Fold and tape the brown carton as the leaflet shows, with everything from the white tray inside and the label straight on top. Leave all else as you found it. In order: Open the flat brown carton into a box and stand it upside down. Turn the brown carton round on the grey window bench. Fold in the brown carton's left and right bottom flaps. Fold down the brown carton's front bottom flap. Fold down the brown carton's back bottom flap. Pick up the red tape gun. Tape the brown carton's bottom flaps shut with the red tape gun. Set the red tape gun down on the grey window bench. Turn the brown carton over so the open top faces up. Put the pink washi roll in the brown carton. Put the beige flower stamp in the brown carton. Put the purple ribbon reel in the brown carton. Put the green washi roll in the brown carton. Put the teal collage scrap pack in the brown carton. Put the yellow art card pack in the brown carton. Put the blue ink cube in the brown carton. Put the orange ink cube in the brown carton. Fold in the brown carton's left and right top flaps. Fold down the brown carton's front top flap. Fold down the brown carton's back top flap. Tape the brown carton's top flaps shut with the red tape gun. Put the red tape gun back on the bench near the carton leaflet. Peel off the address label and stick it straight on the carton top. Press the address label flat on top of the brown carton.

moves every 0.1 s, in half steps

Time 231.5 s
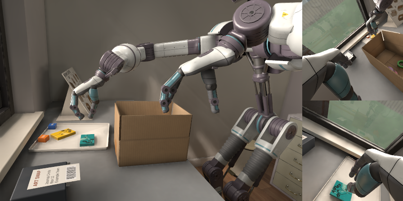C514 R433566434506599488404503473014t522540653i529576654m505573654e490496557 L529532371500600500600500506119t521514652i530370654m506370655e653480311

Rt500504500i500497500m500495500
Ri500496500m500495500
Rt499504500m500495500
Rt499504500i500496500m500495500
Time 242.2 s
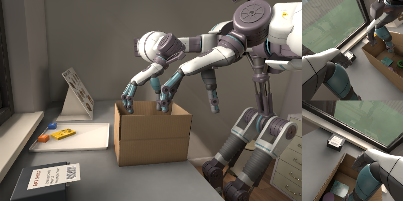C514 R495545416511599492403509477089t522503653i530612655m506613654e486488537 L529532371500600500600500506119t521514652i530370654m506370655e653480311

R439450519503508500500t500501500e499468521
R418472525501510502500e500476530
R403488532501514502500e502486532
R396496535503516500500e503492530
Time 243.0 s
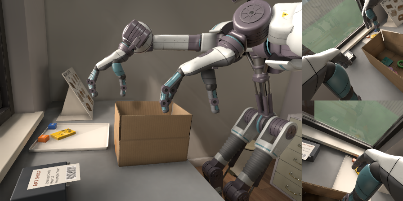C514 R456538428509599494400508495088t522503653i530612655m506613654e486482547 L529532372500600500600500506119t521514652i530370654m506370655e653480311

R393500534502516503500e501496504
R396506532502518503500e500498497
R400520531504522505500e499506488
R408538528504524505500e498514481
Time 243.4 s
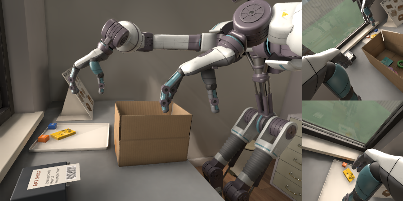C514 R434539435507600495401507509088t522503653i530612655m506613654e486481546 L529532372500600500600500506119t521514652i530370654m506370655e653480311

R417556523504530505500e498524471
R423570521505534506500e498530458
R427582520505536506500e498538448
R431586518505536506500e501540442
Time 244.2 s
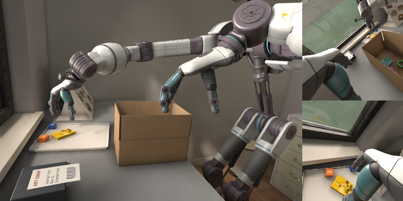C514 R405572443501600499414502551088t522503653i530612655m506613654e487497526 L529532371500600500600500506119t521514652i530370654m506370655e653480311

R488564501502508503500
R499524498
hold
hold
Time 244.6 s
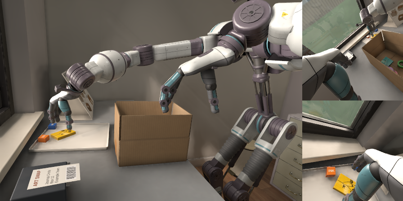C514 R403580444500600500416500555088t522503653i530612655m506613654e488501522 L529532371500600500600500506119t521514652i530370654m506370655e653480311

hold
hold
R499502498
hold
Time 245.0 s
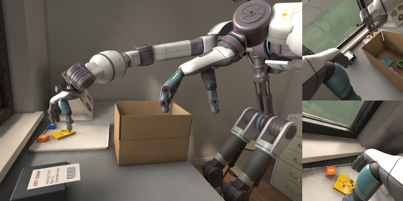C514 R403581444500600500416500555088t522503653i530612655m506613654e488501522 L529532371500600500600500506119t521514652i530370654m506370655e653480311

hold
R500500500
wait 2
R502516503500504500500t500503500i500497500m500496500
R504532505500508500500t500504500i500496500m500495500
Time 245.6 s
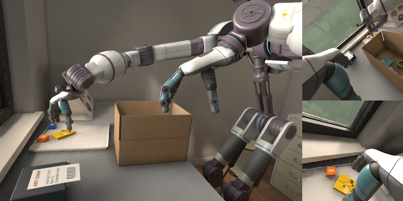C514 R403581444500600500416500555088t522503653i530612655m506613654e488501522 L529532372500600500600500506119t521514652i530370654m506370655e653480311

R504542505t500504500i500496500m500495500
R501540502t499504500i500496500m500495500
R500534500t499504500i500495500m500495500
R499526498t500504500i500495500m500495500
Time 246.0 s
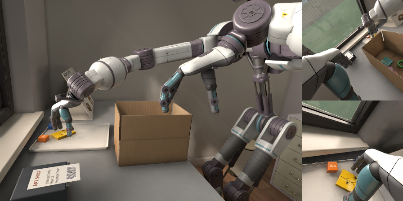C514 R404590444500600501418500557076t521509653i530606655m506605654e490506520 L529532372500600500600500506119t521514652i530370654m506370655e653480311

R500514500t500504500i500495500m500495500
Rt500504500i500495500m500495500
Rt500504500i500495500m500495500
Rt500504500i500495500m500495500
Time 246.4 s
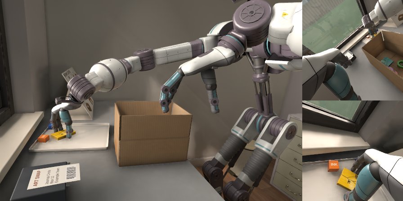C514 R404592444500600500418500557065t521514653i530599655m506599655e490507519 L529532372500600500600500506119t521514652i530370654m506370655e653480311

Rt500504500i500495500m500495500
Rt500504500i500495500m500495500
Rt500504500i500495500m500495500
Rt500504500i500495500m500499500
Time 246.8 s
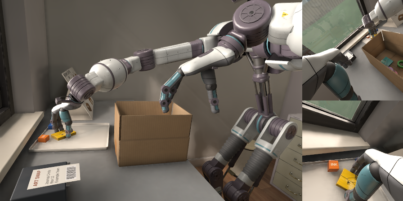C514 R404592444500600500418500557056t521517653i530594655m506594655e490507520 L529532371500600500600500506119t521514652i530370654m506370655e653480311

Rt500501500i500499500
Rt500506499i500497499m500498499
Rt501510499i500495499m500496499
Rt501512499i500493499
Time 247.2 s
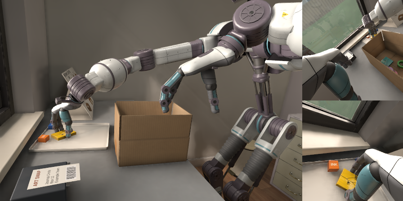C514 R404592444500600500418500557055t521518653i530593655m506593654e490507520 L529532372500600500600500506119t521514652i530370654m506370655e653480311

R500498500m500496499
Rt500513499i500491499m500494499
hold
hold
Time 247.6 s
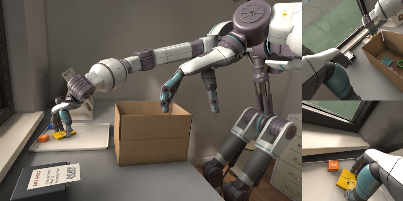C514 R404591444500600500418500557053t521518653i530592655m506592654e490507520 L529532371500600500600500506119t521514652i530370654m506370655e653480311

R500468500e495478509
R503432500500498500500e489460521
R510406497500492500500e487450533
R525406493499486498500e486452538
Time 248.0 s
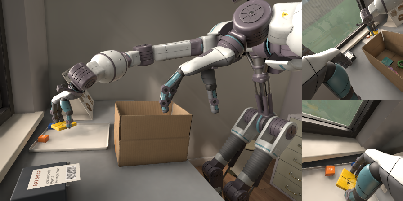C514 R405577444500600500416500554053t521518654i530591655m506592654e488501524 L529532371500600500600500506119t521514652i530370654m506370655e653480311

R537404486499480498500e490450546
R549406482500474497500e492452549
R557406479499468496500e493452550
R561408478501464494500e497452548
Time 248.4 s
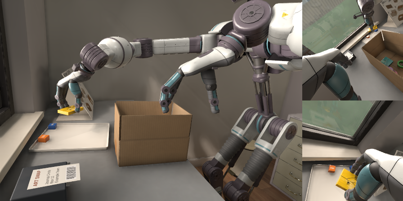C514 R416558440501600500407501536053t521518654i530591655m506592654e486490534 L529532371500600501600500506119t521514652i530370654m506370655e653480311

R566408477499464496500e497454542
R569412475499466496500e498456534
R576430474499468496500e500466530
R580442469499470496500e500472520
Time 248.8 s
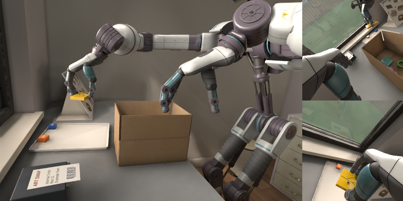C514 R431541435502600500401502513053t521518654i530591655m506592654e486482542 L529532372499600500600500506119t521514652i530370654m506370655e653480311

R590464466500474497500e500484510
R600482463500478497500e500494500
R606492461500482497500e500498493
R608498460499482496500e499500486
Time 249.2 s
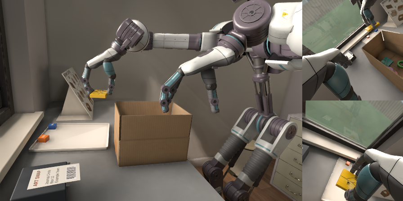C514 R452537428503600501400503497053t521518654i530591655m506592654e486479543 L529532372500600500600500506119t521514652i530370654m506370655e653480311

R609504462499482496500e498502481
R608500460500482497500e497502477
R609502462500482497500e497504470
R606502461500484497500e498504464
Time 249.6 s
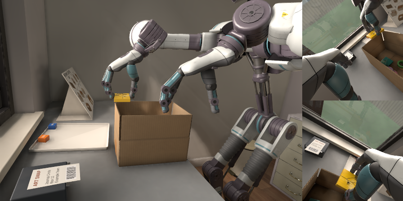C514 R475537420504600501401504484053t521518654i530591655m506592654e485480539 L529532372500600500600500506119t521514652i530370654m506370655e653480311

R596514464500486497500e498510464
R582528469500486497500e499516466
R560554479500490497500e501532474
R537572486499494498500e504542482
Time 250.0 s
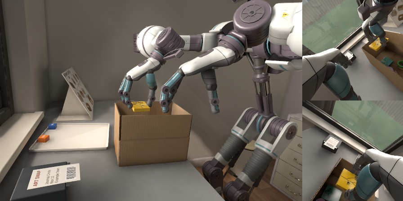C514 R490543415504600502403505476053t521518654i530591655m506592654e485483532 L529532371500600500600500506119t521514652i530370654m506370655e653480311

R518594494e505552491
R508608497e508558497
R500612500t502513498i499493499m500496499e509560498
R500606500e510558500
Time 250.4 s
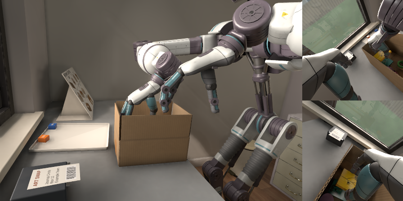C514 R492567414505600502403505476053t522518653i530592655m506592654e487495530 L529532372500600500600500506119t521514652i530370654m506370655e653480311

R501598502e510554500
R500582500e509544498
R500566500e507534500
R500550500500498500500
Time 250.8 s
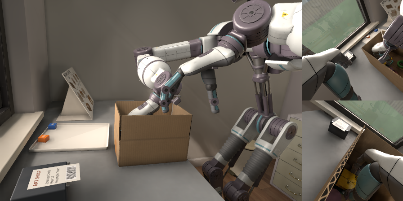C514 R492584414505600502403505476053t522519653i529592655m505592654e489505529 L529532371500600500600500506119t521514652i530370654m506370655e653480311

R500526500
R500508500
Rt500513498
hold
Rt500510499i500494499m500497499
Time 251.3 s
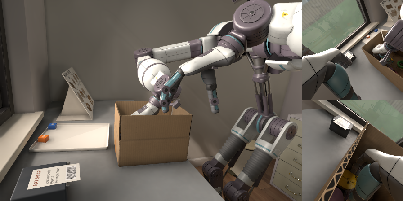C514 R492586414505600502403505475053t522519653i529592655m505592654e489506529 L529532372500600500600500506119t521514652i530370654m506370655e653480311

Rt500503500i500498500m500499500
R500498500t500499500i500501500m500501500
R500496500
R500494500i500501500m500501500
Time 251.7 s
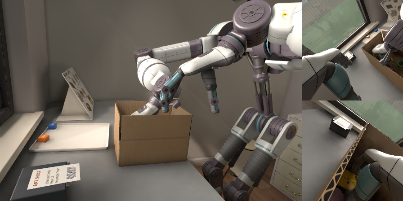C514 R492586414505600502403505475056t522517653i530593655m505594655e489506529 L529532371500600500600500506119t521514652i530370654m506370655e653480311

R500494500t500499500i500501500m500501500
R500490500t500497500i500503500m500503500
R504474502t500494500i500508500m500508500
R510452503t500494500i500509500m500509500e494474502
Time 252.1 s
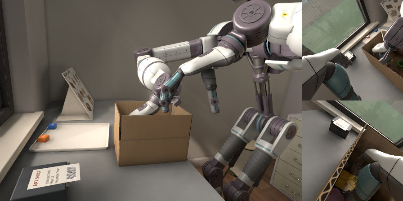C514 R492584414505600502403505475060t522515653i530596655m505596655e489505530 L529532371500600500600500506119t521514652i530370654m506370655e653480311

R512428503t500497500e491460502
R514412505t499500500e490454503
R515402503e490450503
R511396501e490446500
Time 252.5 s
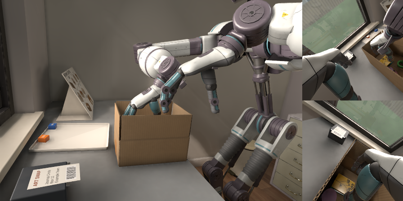C514 R496566415505600501403505475071t521512653i530603655m505604655e487496531 L529532372500600500600500506119t521514652i530370654m506370655e653480311

R504392502t500501500e493442500
R498398504502502499500e494444505
R483412511e495450514
R465434517e497460525
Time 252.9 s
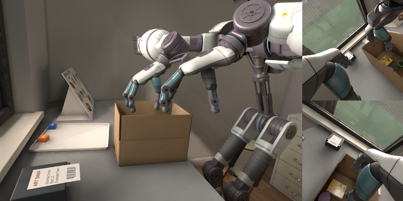C514 R495545416505600501403505475071t521512653i530603655m505604655e486485532 L529532371500600500600500506119t521514652i530370654m506370655e653480311

R440456526501500502500e499472541
R420472534500502503500e502482549
R409490539e504490555
R402496543e507494558
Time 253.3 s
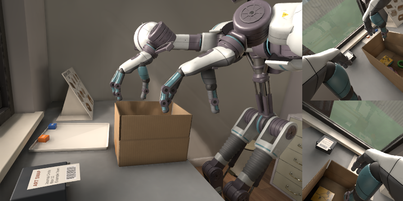C514 R480538422504600501403504476071t521512653i530603655m505604655e486480542 L529532372500600500600500506119t521514652i530370654m506370655e653480311

R399500542500502503500e507496552
R399498542e508498547
R399500542500502503500e507500542
R399500542e507500535
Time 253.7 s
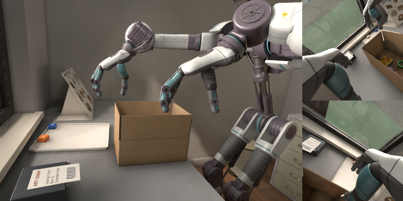C514 R458537431503600501403503477071t521512653i530603655m505604655e487480552 L529532371499600500600501506119t521514652i530370654m506370655e653480311

R402500543500502503500e507500532
R399500542e506500528
R402510543498502504500e505504524
R405520540498504504500e505510519
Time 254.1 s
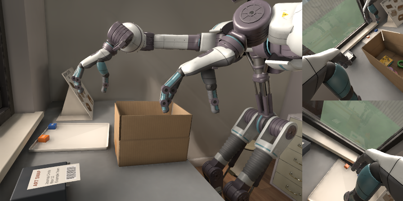C514 R437538440502600501402502478071t521512653i530603655m505604655e488480557 L529532372500600500600500506119t521514652i530370654m506370655e653480311

R408530538e503514510
R410542537499504506500e503520508
R412550537
R414554536499504506500
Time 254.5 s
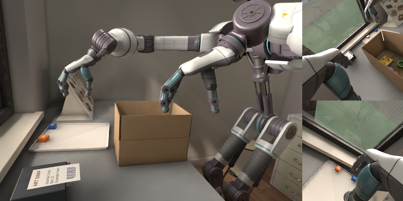C514 R417546448500600500402500481071t521512653i530603655m505604655e489484559 L529532371499600500600500506119t521514652i530370654m506370655e653480311

R417558536
R416560535499502506500e500526490
R416558535499504506500e499524483
R417558533499504506500e499528478
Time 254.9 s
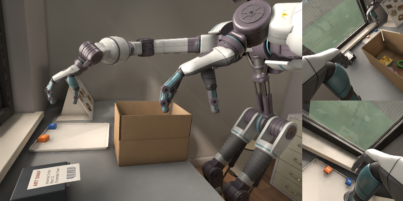C514 R399558456498600500401498483071t521512653i530603655m505604655e489489556 L529532372500600500600500506119t521514652i530370654m506370655e653480311

R425562530e501532474
R437574526498502504500e499538473
R452580517e501540472
R470586510e504544472
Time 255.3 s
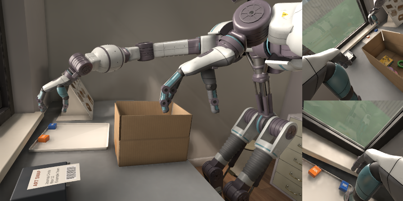C514 R385573462497600499401496485071t521512653i530603655m505604655e489497550 L529532372500600500600500506119t521514652i530370654m506370655e653480311

R487556503e504528482
R497522500
R502502499500500503500
R503500498
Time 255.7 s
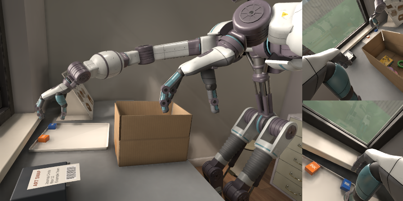C514 R383580462495600499401495485071t521512653i530603655m505604655e489500548 L529532371500600500600500506119t521514652i530370654m506370655e653480311

hold
hold
hold
R512522499500496500500
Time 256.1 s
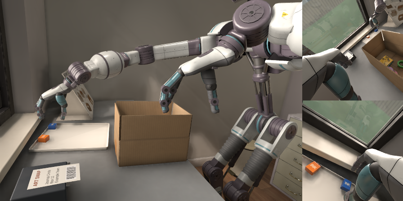C514 R383580462495600499401495485071t521512653i530603655m505604655e489500548 L529532371500600500600500506119t521514652i530370654m506370655e653480311

R523542500500490500500
R522550503
R515534503
R521520504
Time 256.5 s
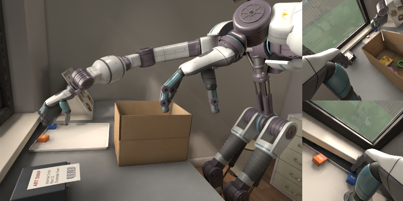C514 R387588462495600499402495481071t521512653i530603655m505604655e490505550 L529532372500600500600500506119t521514652i530370654m506370655e653480311

R526508505
R526506505e503496520
R521512504
R511510501
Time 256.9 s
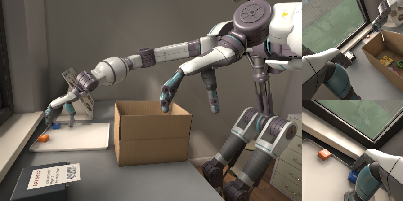C514 R393591463495600499402494481071t521512653i530604655m505604655e491505554 L529532372499600500600500506119t521514652i530370654m506370655e653480311

hold
hold
hold
R500500500t500502500i500499500m501498500
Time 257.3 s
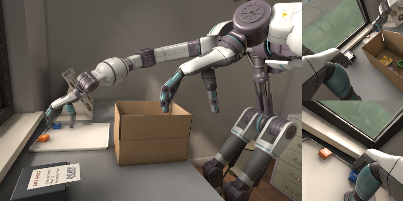C514 R393591463495600499402495481071t521512653i530604655m505604655e491505554 L529532371500600500600500506119t521514652i530370654m506370655e653480311

Rt500505500i500496500m501495500
Rt500505500m500495500
Rt500505500i500496500m500495500
Rt500504500i500495500m500495500
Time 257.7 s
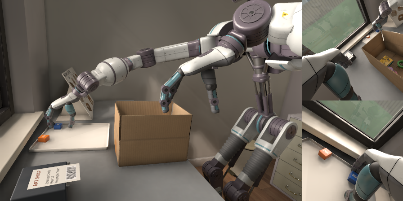C514 R393591463495600499402495481060t521518653i530599655m506598655e491505554 L529532372500600500600500506119t521514652i530370654m506370655e653480311

Rt500504500i500495500m500495500
Rt500504500i500495500m500495500
Ri500494500m500495500
Rt500504500i500494500m500495500
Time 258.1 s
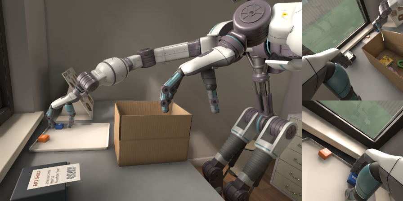C514 R393591463495600499402495481049t522522653i529592655m506591655e491505554 L529532372500600500600500506119t521514652i530370654m506370655e653480311

R500500500500498500500i500494500m500495500
Rt500504500i500494500m500495500
Rt500504500i500493500m500495500
Rt500504500i500493500m500495500
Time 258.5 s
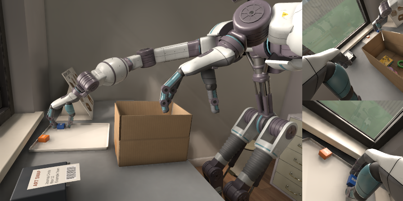C514 R393591463495600499402495480037t522527653i529584655m506585655e491505554 L529532372500600500600500506119t521514652i530370654m506370655e653480311

Rt500504500i500493500m500495500
Rt500504500i500493500m500494500
R500498500t500504500i500493500m500494500
Rt499500500i500498500m500498500
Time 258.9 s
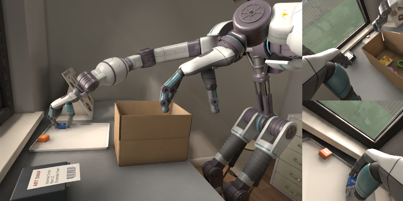C514 R393591463495600499402495480029t522528654i529577656m506579655e491505554 L529532371500600500600500506119t521514652i530370654m506370655e653480311

Rt500505499i500496498m500499499
Rt500510498i500494498m500499499
Rt501514497i500492497m500497498
hold
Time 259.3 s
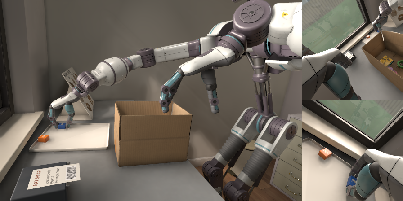C514 R393591463495600499402495480028t521530653i530577655m506580654e491505554 L529532371500600500600500506119t521514652i530370654m506370655e653480311

Rt501513498i500491498m500495499
Ri500491498
R500496500
R500470500
